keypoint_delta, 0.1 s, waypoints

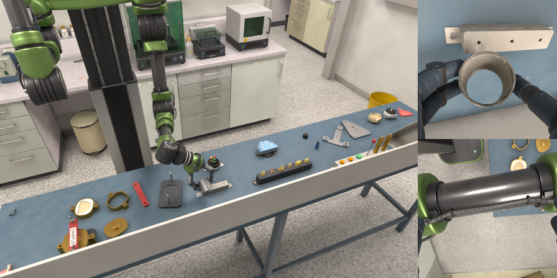R -572 301 915, 0 100 0, 36 0 -93, 126, tips 0 -75 146, 12 74 147, -12 74 147. L -31 907 802, 35 93 -8, 89 -31 34, 42, tips 0 29 145, 12 -29 147, -12 -31 146. Base. Camera 1853, -1 64 77, 100 1 0

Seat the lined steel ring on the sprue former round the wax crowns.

R500500500 L496497496474506550494498579t500486496i500513497m500513497 B500500500
